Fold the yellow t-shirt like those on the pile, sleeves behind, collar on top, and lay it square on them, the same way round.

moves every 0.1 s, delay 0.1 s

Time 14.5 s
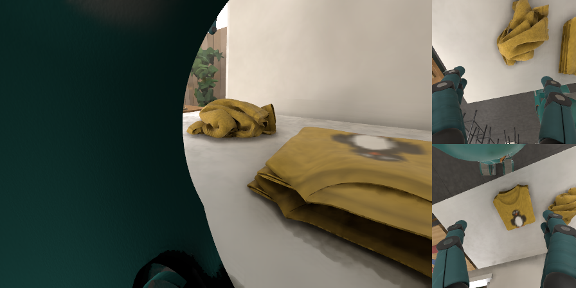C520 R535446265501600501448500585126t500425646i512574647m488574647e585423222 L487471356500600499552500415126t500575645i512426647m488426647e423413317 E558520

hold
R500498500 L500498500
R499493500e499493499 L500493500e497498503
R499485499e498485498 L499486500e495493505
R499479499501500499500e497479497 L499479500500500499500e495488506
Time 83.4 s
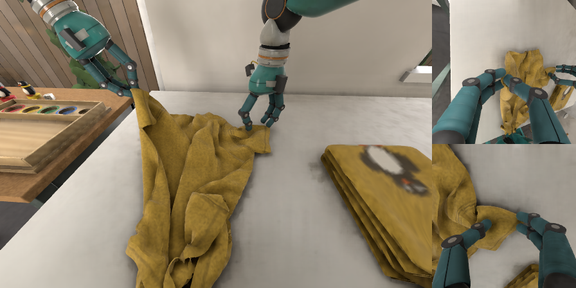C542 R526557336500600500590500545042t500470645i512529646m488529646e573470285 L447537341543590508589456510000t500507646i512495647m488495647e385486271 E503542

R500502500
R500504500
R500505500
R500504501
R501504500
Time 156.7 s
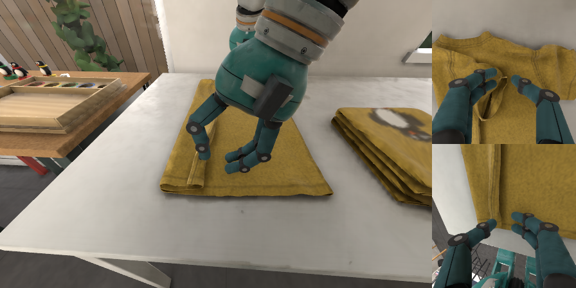C542 R500539289465594502594535495025t500479645i512520647m488520646e594470285 L522540368512592537597498474024t500521645i512480646m488480646e458476298 E503542

R516489503501500496500 L500488498498497498500
R516489503501501497500 L500488498498497498500
R516490503501501497500 L499488498498497498500
R516491504501500497500 L498489497498497498500
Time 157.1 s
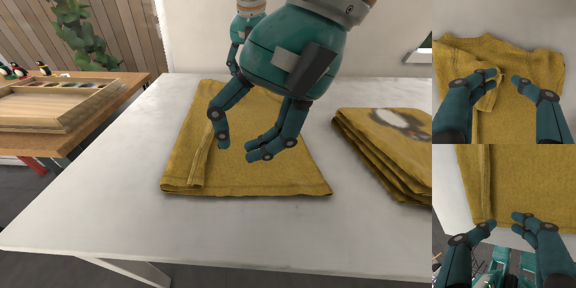C542 R507534290470595504595530494025t500479645i512520647m488520646e598465283 L521534367513593535597495478024t500521645i512480646m488480646e456473299 E503542

R516490505501500497500 L498489497498497498500
R516490504501500497500 L497490497499497499500
R516490505501500497500 L497490496499497499500
R517491505501500497500 L497490496498497498500e493500501
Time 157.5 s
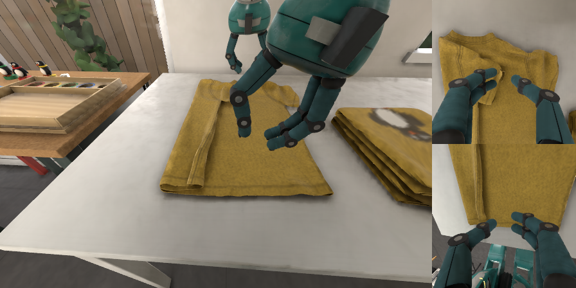C542 R515530292474596506596526495025t500479645i512520647m488520646e603460280 L520530365513593534598492483024t500521645i512480646m488480646e453471300 E503542

R516491506501500497500 L496490496498497498500
R516491507501500497500 L495491496498497498500
R516491507501501497500e508487493 L495492496498497499500
R516492507502500497500 L495492496498497499500
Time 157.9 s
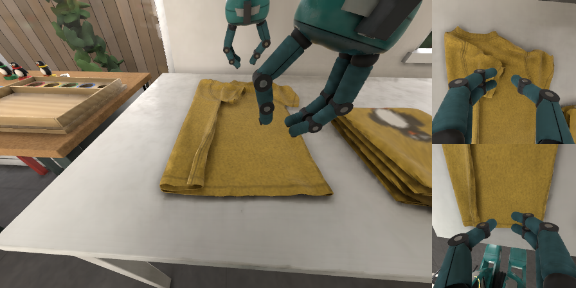C542 R522526295478597508597522495025t500479645i512520647m488520646e607455277 L518526363514594532599489488024t500521645i512480646m488480646e450471300 E503542

R516492507501500497500 L494491496498497498500
R515493507501500497500 L493493496499498498500
R512494506501500497500 L493495497499498499500
R509496504 L495496498
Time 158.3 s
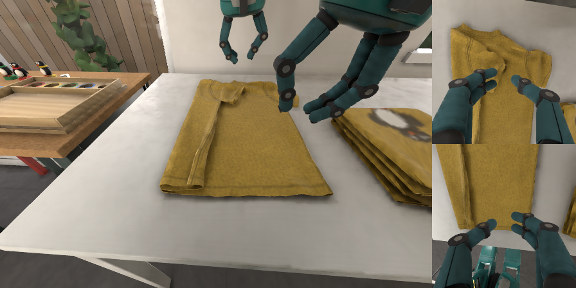C542 R528523298482598509598518495025t500479645i512520647m488520646e610452274 L516523362515594530599487492024t500521645i512480646m488480646e445470301 E503542

R505498503 L498497499499499500500
L500499500
hold
hold
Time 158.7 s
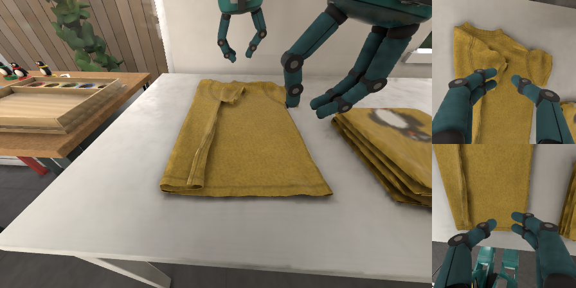C542 R529523298483598509598518495025t500479645i512520647m488520646e610452274 L515522362515594530599487493024t500521645i512480646m488480646e445470301 E503542

R506498505500501500500t500495500i500505499m500505500 L498499494t500506500i500495500m500495500
R514497510t500491500i500509499m500509500 L496499488499500499500t500509500i500491500m500491500
R523496517500502499500 L493499481497500499500
R528496522500502499500 L491499476496501499500t500505500
